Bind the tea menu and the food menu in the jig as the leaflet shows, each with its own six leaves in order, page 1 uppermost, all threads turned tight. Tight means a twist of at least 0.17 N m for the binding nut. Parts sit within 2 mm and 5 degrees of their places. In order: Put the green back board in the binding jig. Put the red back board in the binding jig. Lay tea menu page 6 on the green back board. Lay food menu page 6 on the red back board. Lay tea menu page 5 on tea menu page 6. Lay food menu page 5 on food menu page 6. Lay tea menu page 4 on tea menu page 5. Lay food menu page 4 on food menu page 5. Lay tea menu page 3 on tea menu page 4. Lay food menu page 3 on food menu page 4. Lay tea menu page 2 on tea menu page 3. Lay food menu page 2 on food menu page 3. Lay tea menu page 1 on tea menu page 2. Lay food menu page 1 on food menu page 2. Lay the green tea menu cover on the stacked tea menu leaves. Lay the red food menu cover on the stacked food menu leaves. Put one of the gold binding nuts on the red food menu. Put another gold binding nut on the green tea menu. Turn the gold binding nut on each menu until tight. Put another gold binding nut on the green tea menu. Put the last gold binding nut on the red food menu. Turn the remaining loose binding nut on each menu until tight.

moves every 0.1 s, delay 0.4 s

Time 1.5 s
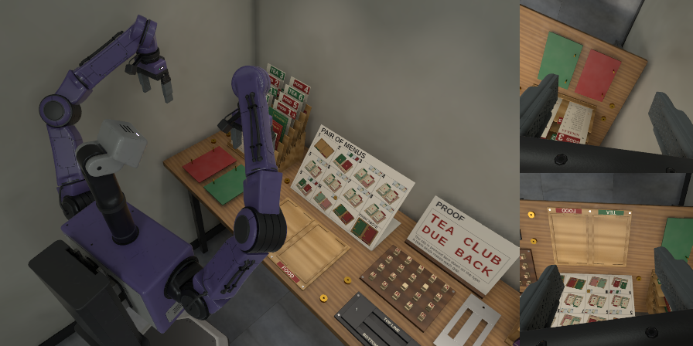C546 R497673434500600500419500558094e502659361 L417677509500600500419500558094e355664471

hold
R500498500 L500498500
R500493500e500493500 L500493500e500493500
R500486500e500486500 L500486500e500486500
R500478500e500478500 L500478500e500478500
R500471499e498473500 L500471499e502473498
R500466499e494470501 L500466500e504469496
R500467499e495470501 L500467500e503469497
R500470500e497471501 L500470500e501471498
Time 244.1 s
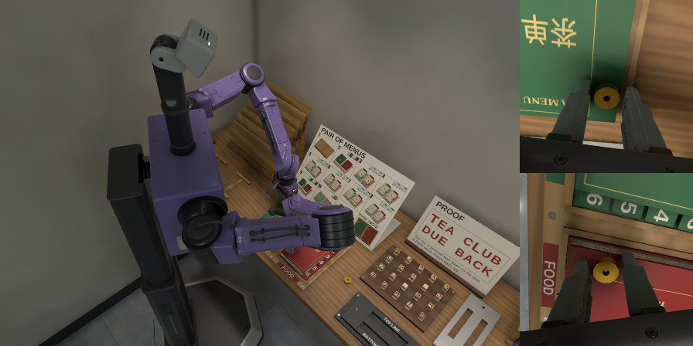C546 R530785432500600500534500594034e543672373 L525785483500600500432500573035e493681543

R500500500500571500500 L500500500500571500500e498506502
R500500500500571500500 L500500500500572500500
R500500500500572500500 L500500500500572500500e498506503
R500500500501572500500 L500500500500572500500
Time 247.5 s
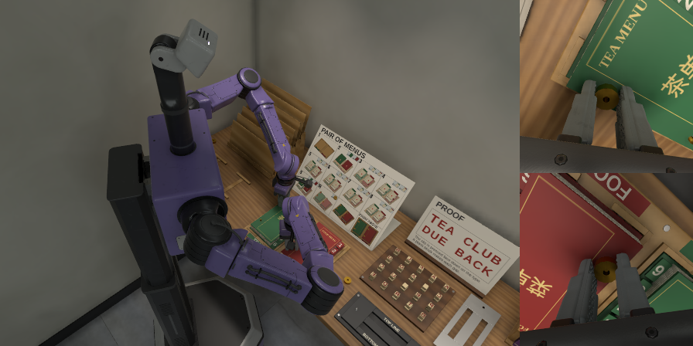C546 R530785432500600500400500497023e537706351 L525785482500600500457500410024e489688545

R500500500500428500500 L500500500500428500500
R500500500500428500500 L499500500500428500500e501496500
R500499500500428500500 L500499500500428500500
R500499500500429500500 L500499500500428500500e501498499
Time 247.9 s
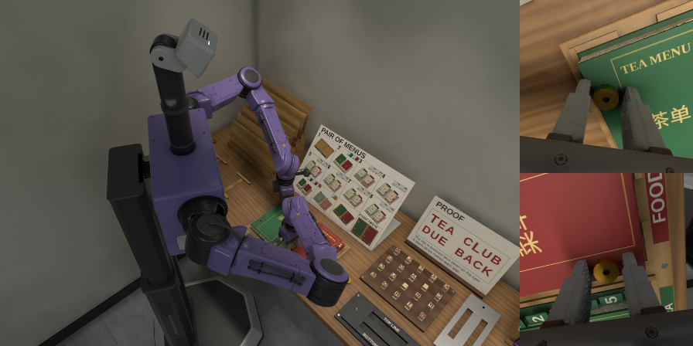C546 R530785432500600500427500431034e540700354 L525785482500600500528500404034e490687545

R499499500500429500500 L500499500500428500500
R500500500500429499500 L500500500500428500500e501500499
R500500500500428499500 L500501500500429500500
R500500500500428500500 L500500500500429500500e501497500
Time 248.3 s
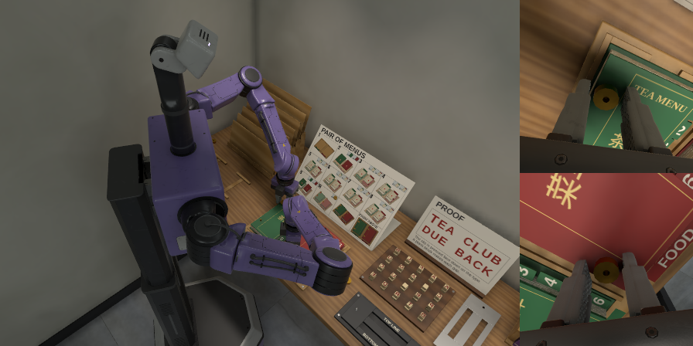C546 R530785432500600500499500400034e542693357 L525785483500600500588500453034e490686545

R500499500500428500500 L500500500500429500500
R500500500500429500500 L499500500500428500500e501498499
R500500500500428500500 L499500499499428500500
R500500499500428500500 L500500500499428500500
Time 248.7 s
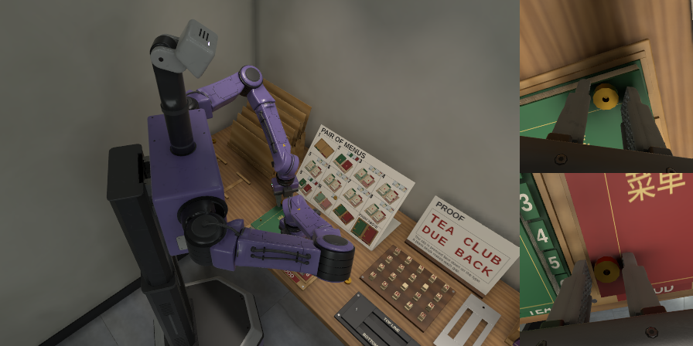C546 R530785432500600500571500430034e543686361 L525785483500600500595500531034e491685544

R500499500500428500500 L500500500499428500500e502497500
R500499500500429500500e499485511 L500500500500428500500
R500500500500429500500 L500500500500428500500
R500500500500429500500 L500500500500428500500e502496498
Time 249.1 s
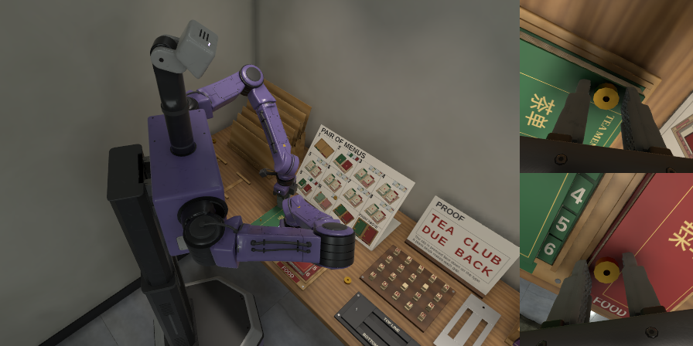C546 R530785432500600500600500502034e543680366 L525785482500600500544500590034e492684544

R500500500500428500500 L500499500500428500500
R500499500500435500482 L500499500500436500482e501496499
R500500500500472500500 L500500500500473500500
R500500500500516500500 L500500500500516500500e499503501
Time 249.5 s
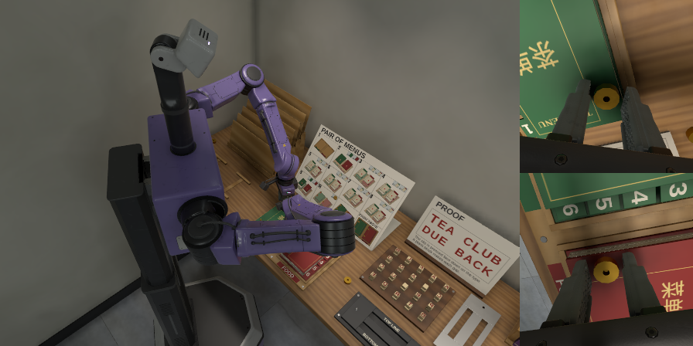C546 R530785432500600500568500573034e543675370 L525785483500600500466500594034e492683543

R500500500500551500500 L500500500500550500500
R500500500500566500500 L500500500500566500500e498504502
R500500500500571500500 L500500500500571500500e498505502
R500500500500572500500 L500500500500572500500
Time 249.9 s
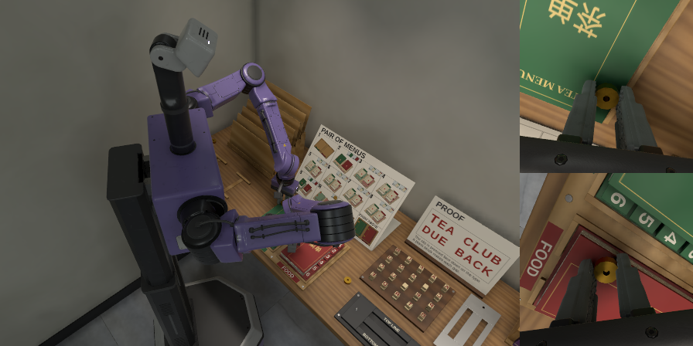C546 R530785432500600501505499600023e543670374 L525785483500600500414500551024e493681542

R500500500500572501500 L500500500500572500500e498505503
R500500500500572501500 L500500500500572500500
R500500500500572500500 L500500500500572500500e498505503
R500500500500572500500 L500500500500572500500
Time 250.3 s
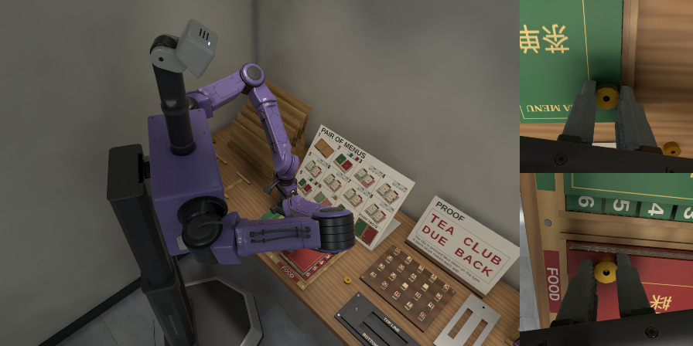C546 R530785432500600500562500578023e543674371 L525785482500600500459500591024e492682543

R500500500500572500500e501513490 L500500500500572500500e497506502
R500500500500572500500e498521487 L500500500500572500500
R499500500500572500500 L500500500500571500500
R499500500500572500500 L500501500500571500500e499503501
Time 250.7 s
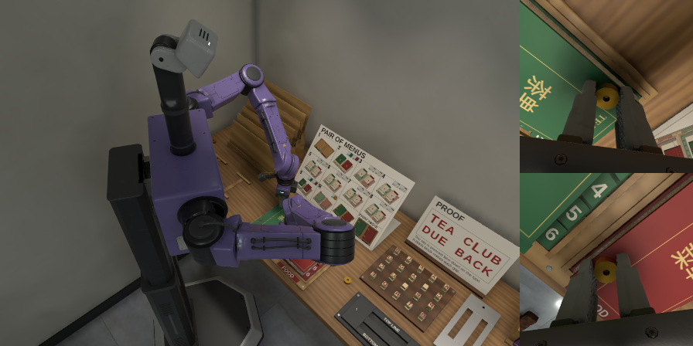C546 R530785432500600500600500510023e543680366 L525785482500600500537500593024e492683543

R500500500501572500500 L500501500500572500500e498504502
R500500500501571500500 L500501501500572500500
R500500500500571500500 L500501501500572500500e497505503
R500500500500571501500 L500501501500572500500
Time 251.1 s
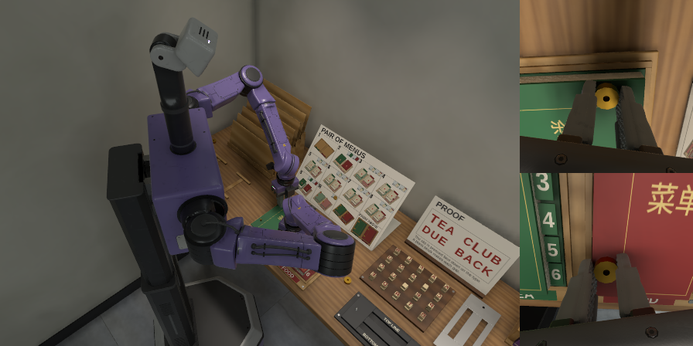C546 R530785432500600500576500435023e543686362 L525785482500600500593500538024e491685544

R500500500500572501500 L500501500500572499500e498506501
R500501500500572500500 L500501500500572499500
R500501500500572500500 L500501500500572499500e498505501
R500501500500572500500 L500501500500572500500
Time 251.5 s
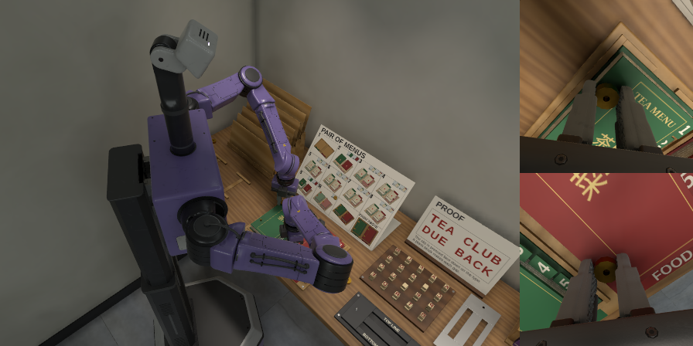C546 R530785432500600500506500400023e542693357 L525785482500600500592500460024e491686545

R500501500500572500500 L500501500500572500500e498506501
R500501500500568500500 L500501500500568500500
R500501500500549500500 L500501500500549500500
R500501500500528500500 L500501500500528500500
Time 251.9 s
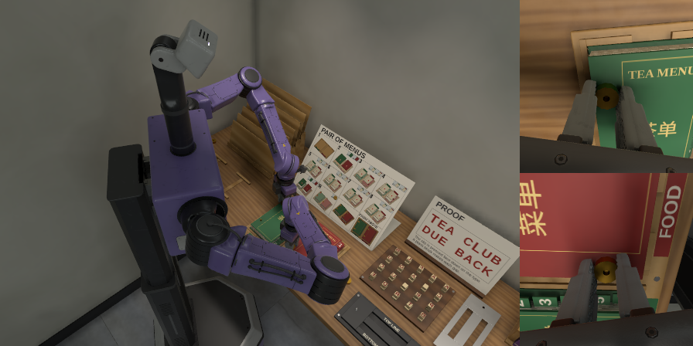C546 R530785432500600500433500426023e540700354 L525785482500600500535500406024e490687545

hold
hold
hold
hold
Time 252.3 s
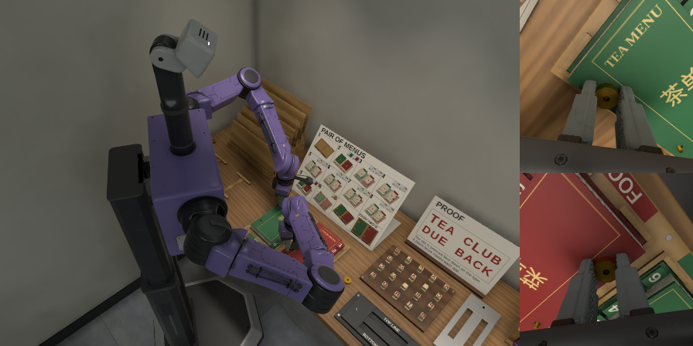C546 R530785432500600500400500491023e537706352 L525785482500600500462500407024e490688545

R500500500500476500511 L500501500500476500511e500501500
R500500500500453500500 L500501500500453500500
R500500500500433500500 L500500500500433500500e500500500
R499500500500427500500 L500499500500427500500
